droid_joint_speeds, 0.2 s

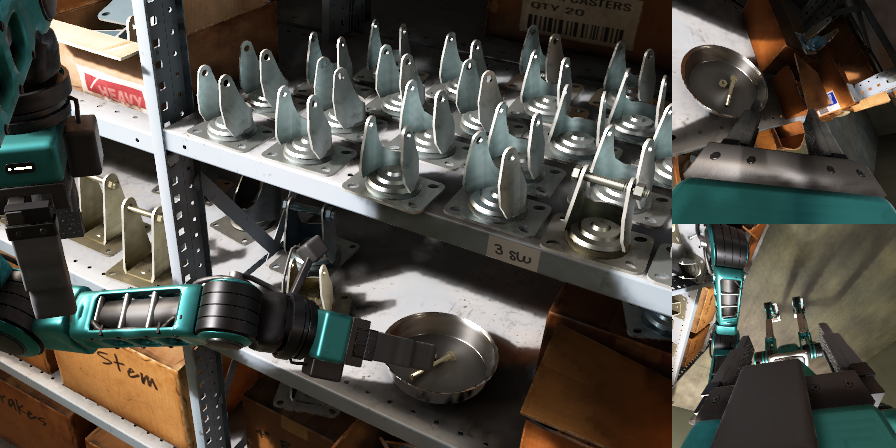R joints 120 22 -85 102 -59 99 -96, 345 -34 348, 0 0 -100, 0 -100 0, 94. L joints 36 -2 -32 79 -19 -52 -107, 668 33 122, 92 -7 -39, 17 -82 54, 60. Torso joints 136. Camera 450 -533 684, 19 82 -55, 97 -23 1

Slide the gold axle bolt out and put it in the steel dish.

[0.00, 0.00, 0.00, 0.00, 0.00, 0.00, 0.00, 0.00, -0.04, -0.02, -0.03, 0.05, -0.08, -0.01, 0.05, 0.36, 0.000]
